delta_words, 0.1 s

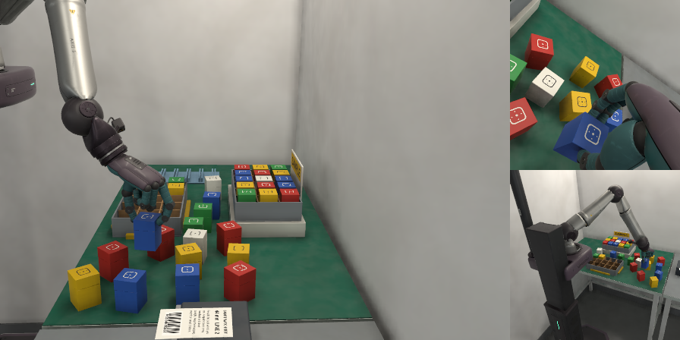R -210 384 902, 1 100 -1, 99 -1 -11, 40, tips 15 19 124, 23 74 125, 6 74 125, -10 40 59, -21 40 53. Base. Camera 520, 1 29 96, 100 -3 0

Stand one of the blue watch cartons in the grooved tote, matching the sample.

R up 13 away 65 ccw 3 close 15t500512498i499493499m500493498r500501499l500501499 B500500500
